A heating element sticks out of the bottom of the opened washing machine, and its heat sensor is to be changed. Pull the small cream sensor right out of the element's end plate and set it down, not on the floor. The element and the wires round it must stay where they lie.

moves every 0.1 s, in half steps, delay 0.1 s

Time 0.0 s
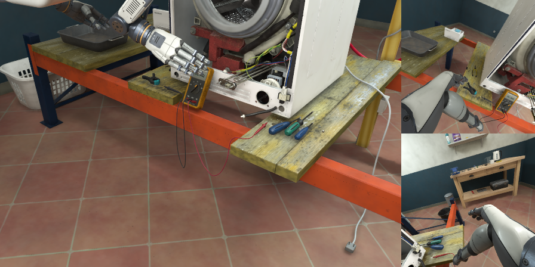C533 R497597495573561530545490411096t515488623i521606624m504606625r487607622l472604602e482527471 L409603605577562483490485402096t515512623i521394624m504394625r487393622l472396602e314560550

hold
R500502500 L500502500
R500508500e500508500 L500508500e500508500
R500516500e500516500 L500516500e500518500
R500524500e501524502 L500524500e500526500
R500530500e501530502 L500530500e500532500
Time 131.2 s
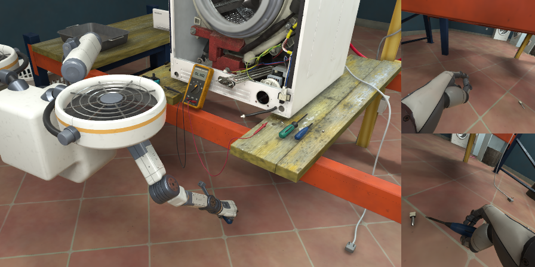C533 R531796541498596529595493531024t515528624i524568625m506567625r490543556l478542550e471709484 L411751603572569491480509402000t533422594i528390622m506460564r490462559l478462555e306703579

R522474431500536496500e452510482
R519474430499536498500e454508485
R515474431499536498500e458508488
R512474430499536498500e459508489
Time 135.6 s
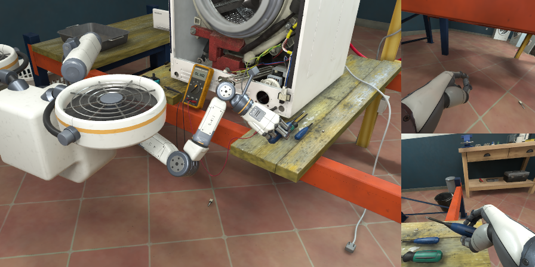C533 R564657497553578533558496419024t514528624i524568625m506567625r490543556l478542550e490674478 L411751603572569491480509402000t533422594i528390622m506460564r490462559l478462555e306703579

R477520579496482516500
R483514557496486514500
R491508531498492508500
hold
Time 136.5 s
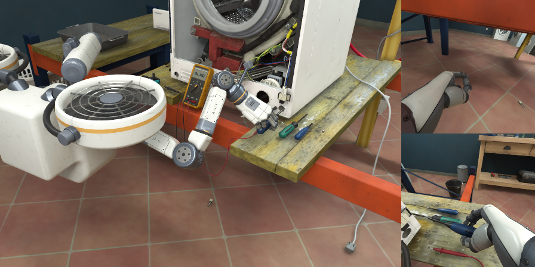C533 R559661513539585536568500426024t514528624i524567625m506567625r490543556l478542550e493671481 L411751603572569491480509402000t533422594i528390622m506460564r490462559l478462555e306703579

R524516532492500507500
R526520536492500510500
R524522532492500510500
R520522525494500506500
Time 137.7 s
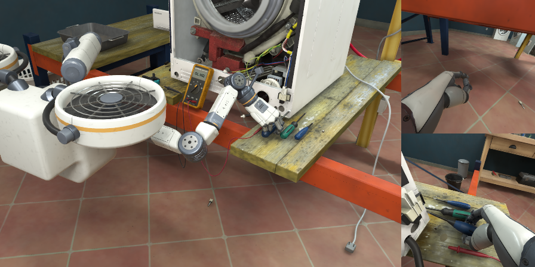C533 R567672523531591529568500426016t514532624i523564624m506563624r490543555l478542550e496666485 L411751603572569491480509402000t533422594i528390622m506460564r490462559l478462555e306703579

R501506502500500500500t503511497i499493498m500496499
R501500502t501504499i499498500m500499500
Rt500499500i500501500m500501500
Rt500497500i500503500m500503500
R500498500t500495500i500505500m500505500
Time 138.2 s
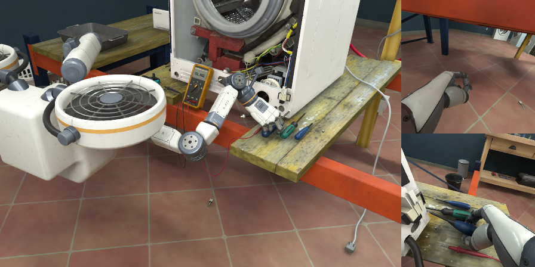C533 R567672523531591528568500426019t514531624i523565624m506564624r490543556l478542550e497665485 L411751603572569491480509402000t533422594i528390622m506460564r490462559l478462555e306703579

Rt501490500i500509500m500508500r500498504l500498503
Ri500505501m500507501r500499504l501497504
R500498500i500503501m500506501r500498507l500499504
R500490500m500502501r500500504l501499502
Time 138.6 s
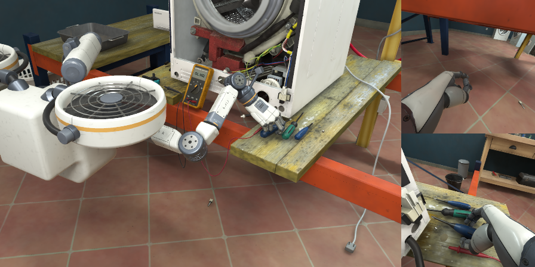C533 R567672523531591529568500426035t515522624i523573624m506572625r490541559l478540553e497665485 L411751603572569491480509402000t533422594i528390622m506460564r490462559l478462555e306703579

R500482500r500500502l500500502
R500478500r500500502
R499476498t500500501l500500502
R497472495r500500502
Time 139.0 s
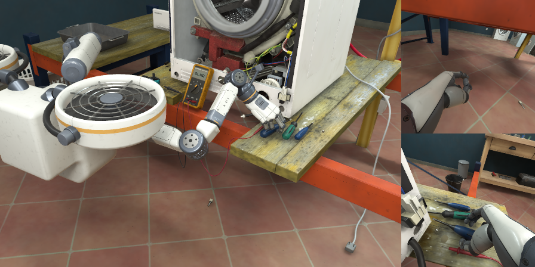C533 R567669523531591529568500426038t515520624i523573625m506574625r490541563l478540556e497664486 L411751603572569491480509402000t533422594i528390622m506460564r490462559l478462555e306703579

R493468492r500500502l501500502
R491468489
R491472489l501500502
R496486493r500499501
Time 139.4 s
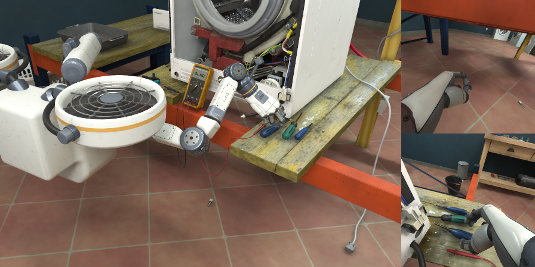C533 R565661521531591529568500426038t515520625i523573625m506574625r490541565l479540558e498662488 L411751603572569491480509402000t533422594i528390622m506460564r490462559l478462555e306703579

hold
R500500500
hold
Ri500501500
Rt500496500i500505501m500496498
Rt500487501i498516502m499483487
Rt500476500i495522501m499471467
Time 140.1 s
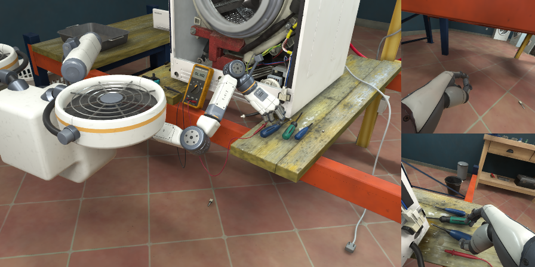C533 R565660520531591529568500426040t515518625i523577626m506571624r490540566l479539559e498661488 L411751603572569491480509402000t533422594i528390622m506460564r490462559l478462555e306703579

Rt500473498i493523498m500477459
Rt500480497i494517496m501489466
Rm501497485
Rm500499494
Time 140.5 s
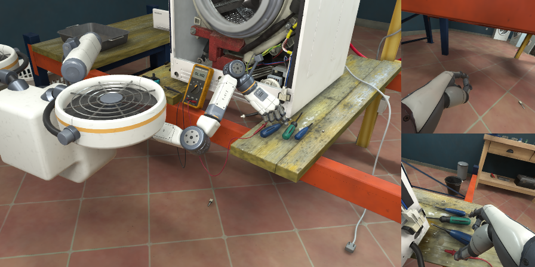C533 R565660520531591529568500426066t515492624i517602625m506544582r490540566l479539559e498661488 L411751603572569491480509402000t533422594i528390622m506460564r490462559l478462555e306703579

Rm500500496
Rm500501497
R500500496t501510502i500490502
R501494478501502495500t501517502i500482502
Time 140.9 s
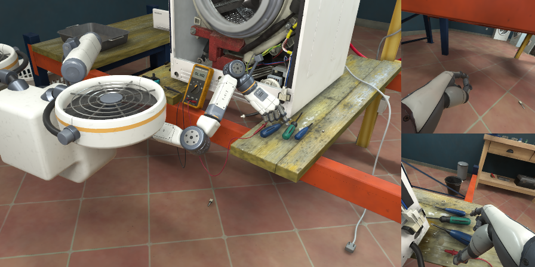C533 R565660520531591529568500426072t515488623i515606623m506543575r490540566l479539559e498661488 L411751603572569491480509402000t533422594i528390622m506460564r490462559l478462555e306703579

R502488457503506489500t500516501i500483501
R502482429506508483500t500511500i500488500e483526471
R502476406508512479500t500511500i500488500
R500476393506516475500t500514500i500488500
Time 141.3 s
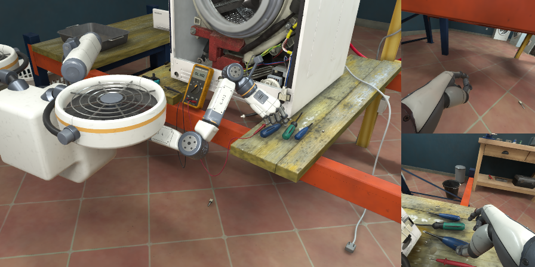C533 R566658512539587530565497424044t515506625i515586625m506544574r490540566l479539559e496665484 L411751603572569491480509402000t533422594i528390622m506460564r490462559l478462555e306703579

R497478393506518475500t500512500i500488500
R492482396505520476500t500510500i500495500
R487486396503524477500t500502500i500495500e472534477
R483496401499528479500t500502500e469532474
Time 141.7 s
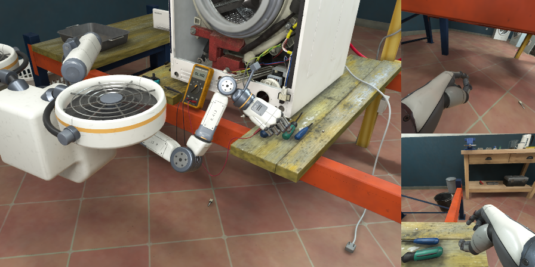C533 R566652488557577527553490416023t515520625i515573625m506544574r490540566l479539559e491674479 L411751603572569491480509402000t533422594i528390622m506460564r490462559l478462555e306703579

R476508405499532482500t500502499i500495499e465536476
R472522410495532484500t501511498i501489498m500500497r500501498l500500498e462542479
R469532416493532488500t500504499i500496499m500500499r500500499l500499500e456546480
R465546418491532489500t500508499i500493499m500500498r500500498l500500498e449550481
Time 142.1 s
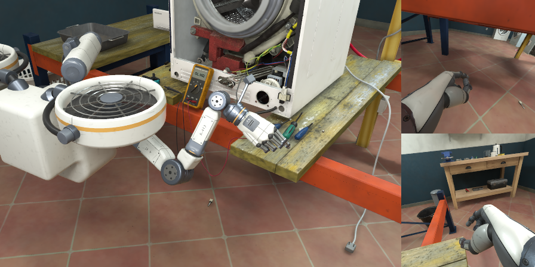C533 R561653467572568512532483407016t516524624i516567625m506544574r490540566l479539559e483682474 L411751603572569491480509402000t533422594i528390622m506460564r490462559l478462555e307703579

R461556423489532490500t499496501i499506501m500500502r500500501l500500501e441554484
R463570438490526494500e437556488
R467584452489520497500e431556494
R475596478492510502500e434554502
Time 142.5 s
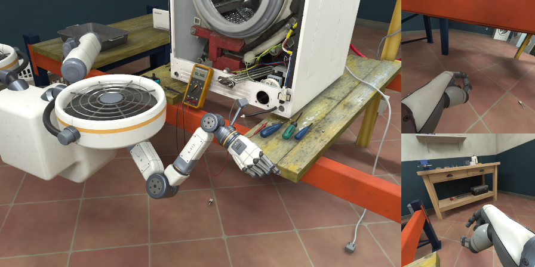C533 R553665450577563490509474404015t515526624i515568625m506543574r490540566l478539559e471694470 L411751603572569491480509402000t533422594i528390622m506460564r490462559l478462555e306703579

R481602500496502509500e440548508
R482606513498496513500t500499500e443540510
R482604517502494515500e446536511
R479604519503492517500e450530513
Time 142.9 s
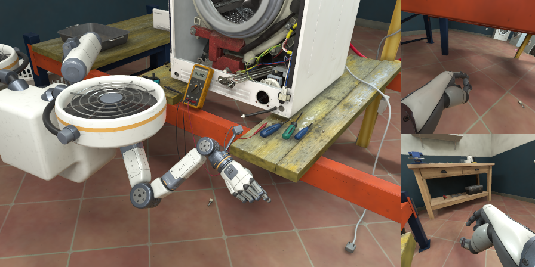C533 R548687448573567485508470405018t515524624i515570625m506544574r490540566l478539559e457704471 L411751603572569491480509402000t533422594i528390622m506460564r490462559l478462555e306703579

R477602520502492520500e452526512
R477602520502492520500e454522513
R476600521504490519500e457520514
R477600523504490519500e457518514
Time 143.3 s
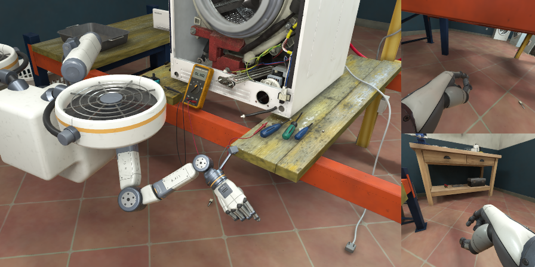C533 R543710453564576491517474405018t515523624i515570625m506544574r490540566l478539559e446710474 L411751603572569491480509402000t533422594i528390622m506460564r490462559l478462555e307703579

R476604526503488517500e458516516
R480602528502488515500e462514518
R485600530501486513500e469512518
R493598539503480512500e478512518
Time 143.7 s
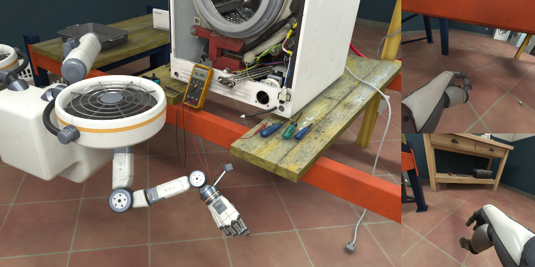C533 R537733460555583498528479406018t515523624i515570625m506544574r490540566l478539559e437714478 L411751603572569491480509402000t533422594i528390622m506460564r490462559l478462555e306703579

R499594549502476511500e486510515
R506586557501474509500e496510514
R508584565501472509500e503510512
R511580570501470509500e509508511
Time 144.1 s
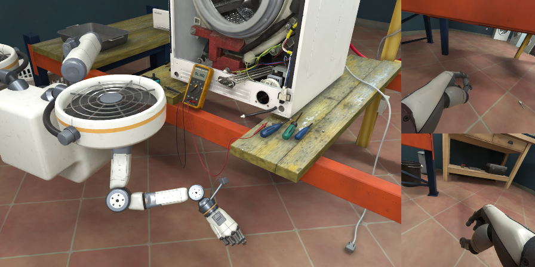C533 R536754471548588507545482413018t515523624i515570625m506544574r490540566l478539559e434717482 L411751603572569491480509402000t533422594i528390622m506460564r490462559l478462555e306703579

R511576573500470507500e514508512
R509574578499468505500
R508570581499466505500
R508566584499466505500
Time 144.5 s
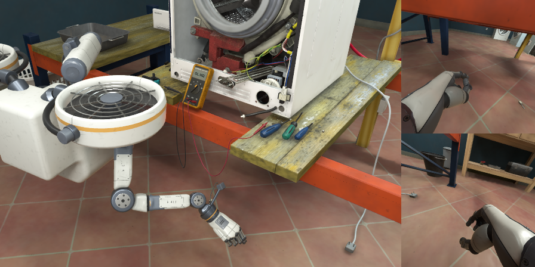C533 R538770487540590517565485425018t515523624i515570625m506544574r490540566l478539559e437719485 L411751603572569491480509402000t533422594i528390622m506460564r490462559l478462555e306703579

R504564586500468504500
R497562590499468503500
R492556588500470500500
R483550594503472501500
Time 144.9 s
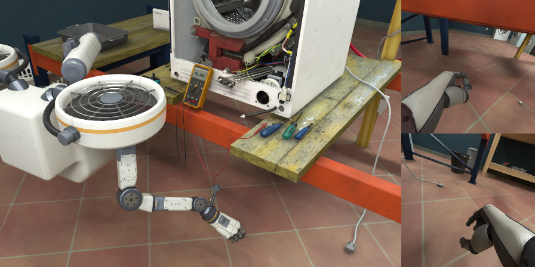C533 R538786509531591526583487446018t515523624i515570625m506544574r490540566l478539559e442723492 L411751603572569491480509402000t533422594i528390622m506460564r490462559l478462555e306703579

R477546595505474501500
R470542594505478501500
R467538594507482500500
R463534594508482502500e495512538
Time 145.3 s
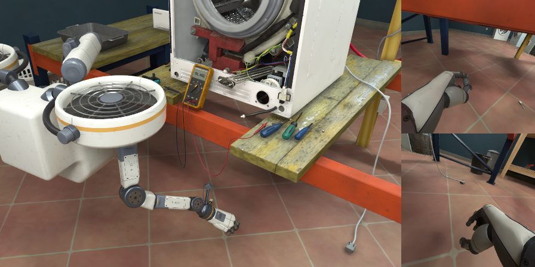C533 R532795530525590535592489462018t515523624i515570625m506544574r490540566l478539559e441726501 L411751603572569491480509402000t533422594i528390622m506460564r490462559l478462555e306703579

R462532592508484502500e495510538
R463530594509488504500
R465530598509492504500
R466526599509494504500
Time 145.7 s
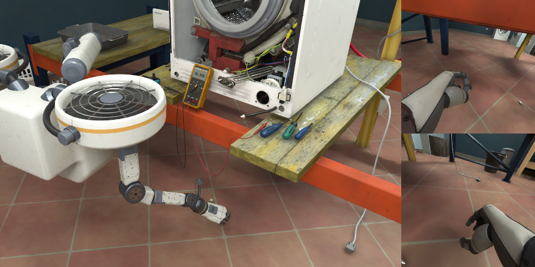C533 R524802552520588543596493472018t515523624i515570625m506544574r490540566l478539559e439728512 L411751603572569491480509402000t533422594i528390622m506460564r490462559l478462555e306703579

R469522597509496504500e498504567
R474520597509498504500e507500563
R476516598512500505500e509496567
R480510577509502504500e506494557
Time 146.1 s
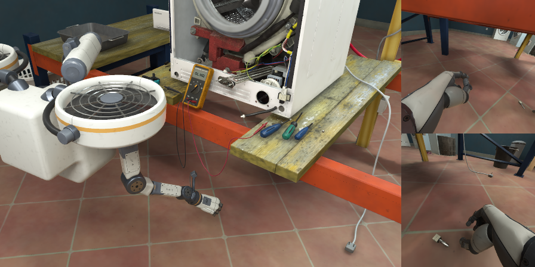C533 R518806571516586549596497474018t515523624i515570625m506544574r490540566l478539559e439729523 L411751603572569491480509402000t533422594i528390622m506460564r490462559l478462555e306703579

R485506558506502503500e505494544
R494504529e504496523
hold
hold
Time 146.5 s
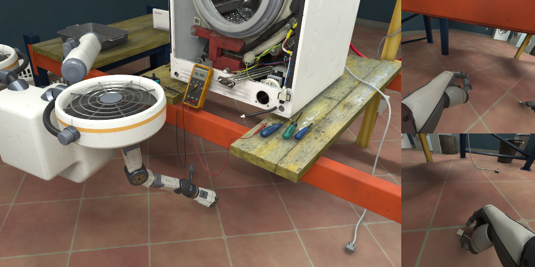C533 R515807584515583553596500473018t515523624i515570625m506544574r490540566l478539559e440728533 L411751603572569491480509402000t533422594i528390622m506460564r490462559l478462555e307703579

hold
hold
R500500500502500499500
R501502502500502500500t500503500i500498500
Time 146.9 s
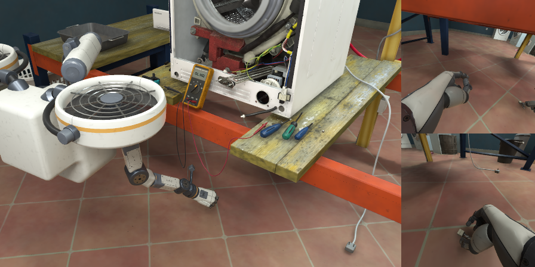C533 R515807584515583553596500473018t515523624i515570625m506544574r490540566l478539559e441728533 L411751603572569491480509402000t533422594i528390622m506460564r490462559l478462555e306703579

R501506506497504502500t501511498i501491498m500500498r500500498l500500499
R503510510495506503500t500504499i500497499m500500499r500500499l501500500e516494519
R503512512495508503500t501511498i501490498m500500498r500500498l501500498e520494518
R504512514494508501500t500495501i499504501m500500501r500500501l500500501e525494518
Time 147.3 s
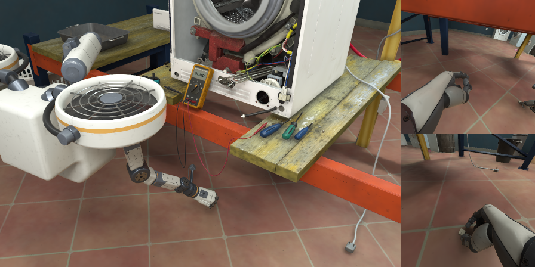C533 R516809585516585551595500469009t515530623i516564624m506544573r490540565l479539559e442727536 L411751603572569491480509402000t533422594i528390622m506460564r490462559l478462555e306703579

R504512514494508501500l500500501e529492518
R503512510497506502500e529492513
R503514505e528494504
R501514502
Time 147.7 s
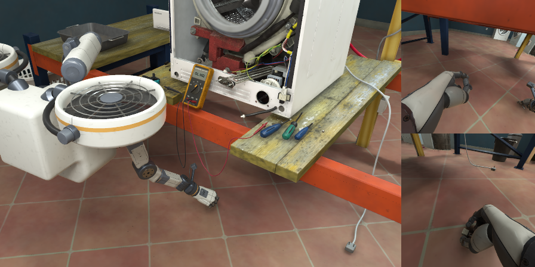C533 R517811587518586547594500465014t515526624i515567625m506544574r490540566l479539560e448725539 L411751603572569491480509402000t533422594i528390622m506460564r490462559l478462555e307703579

R500514500
R496516500498500501500
R497502499500500500500t501502501i500503501
R496502500
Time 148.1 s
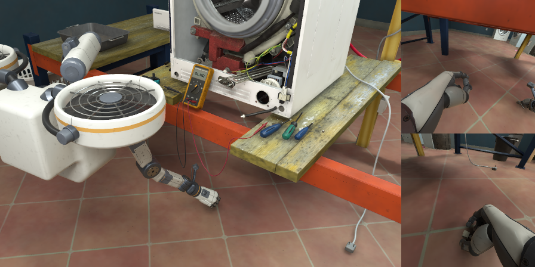C533 R518812587516586548594502466020t514521624i515568625m506544574r490540566l479539560e451725539 L411751603572569491480509402000t533422594i528390622m506460564r490462559l478462555e307703579

R496502500t501504501
R496504500t502505500
hold
Rt503506500
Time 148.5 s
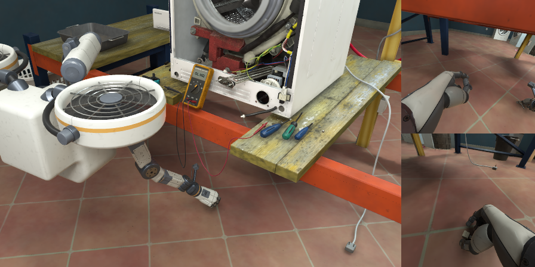C533 R519811587516586548594501466022t514520625i515570626m506544574r490540566l479539560e451725539 L411751603572569491480509402000t533422594i528390622m506460564r490462559l478462555e307703579

R493502500t503507500
R492500498t503508500
R494498497
R496496498t502506499i499499499
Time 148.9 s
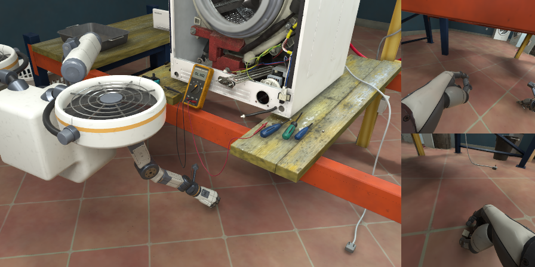C533 R518812587517586548594501465017t516525625i516571626m506544574r490540566l479539560e450725539 L411751603572569491480509402000t533422594i528390622m506460564r490462559l478462555e306703579

R495496499t499498500
R495498499499500498500t499496500
R493498500498500497500
R493498500498500497500e499500491
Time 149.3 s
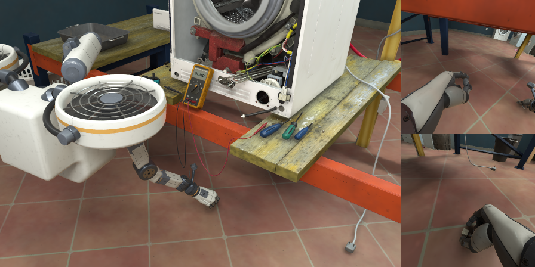C533 R517811587518586547594500465017t516525625i515570625m506544574r490540566l479539560e448726539 L411751603572569491480509402000t533422594i528390622m506460564r490462559l478462555e306703579

R495500499e501500490
R498500497499500498500
hold
R498500501
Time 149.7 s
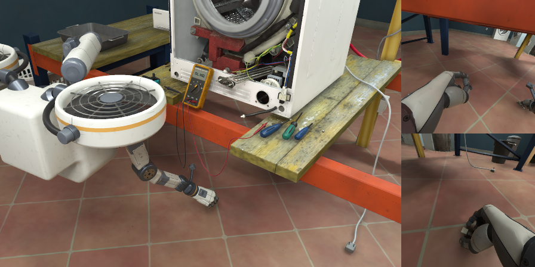C533 R516811587519586547594498465018t516524625i515570625m506544574r490540566l479539560e448726537 L411751603572569491480509402000t533422594i528390622m506460564r490462559l478462555e307703579

hold
hold
Rt499506500i500496500
hold
Ri500496500
